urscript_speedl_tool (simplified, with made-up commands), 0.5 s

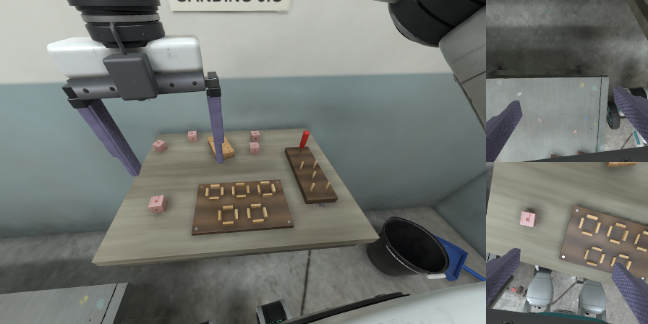R -111 189 200, 0 100 0, 98 0 21, 128. L -535 211 138, 1 100 1, 98 -1 21, 128. Base. Head -12 44. Camera 369, 0 69 72, 100 0 0

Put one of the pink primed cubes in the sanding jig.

right: speedl(in_tool([0.000, 0.000, 0.000, 0.00, 0.00, 0.00]), a=5)
right: rq_move(0)
left: speedl(in_tool([0.032, -0.016, 0.005, -0.20, 0.34, 0.04]), a=5)
left: rq_move(0)
set_base([0.000, 0.000, 0.000])
set_head([0.00, 0.00])
